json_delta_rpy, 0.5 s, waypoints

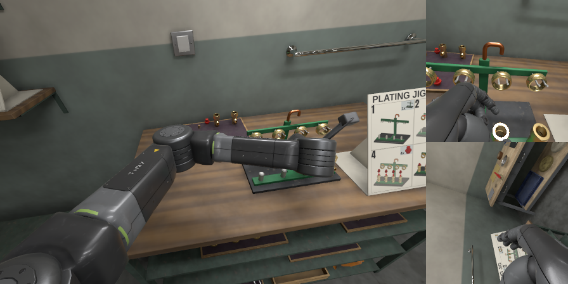R 410 -260 1338, 91 40 10, 40 -81 -43, 96, tips 15 -12 123, 21 106 124, 4 106 125, -13 107 122, -28 104 102. L 618 38 931, 55 -38 -75, -57 -82 0, 26, tips 15 -18 124, 15 -76 125, 6 -43 73, -10 -40 63, -21 -39 56. Base. Head 33 32. Camera 126 47 1316, 64 46 -61, 54 -84 -6

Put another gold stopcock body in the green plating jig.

{"right": {"position": {"x": -0.5, "y": 0.3, "z": 0.3}, "rotation": {"roll": -0.1, "pitch": -0.1, "yaw": 0.0}}, "left": {"position": {"x": -22.4, "y": 62.8, "z": 101.9}, "rotation": {"roll": 0.0, "pitch": -0.1, "yaw": -0.9}, "grip": 0.32, "thumb": {"thumb_x": 0.3, "thumb_y": 3.1, "thumb_z": 0.0}, "index": {"index_x": 0.0, "index_y": -2.7, "index_z": -0.1}, "middle": {"middle_x": 0.0, "middle_y": 0.2, "middle_z": 1.7}, "ring": {"ring_x": 0.0, "ring_y": 0.0, "ring_z": 2.0}, "little": {"little_x": -0.1, "little_y": 0.3, "little_z": 3.9}}, "base": {"forward": 0.0, "left": 0.1, "turn_left": 0.0}, "head": {"pan": -0.1, "tilt": -0.1}}
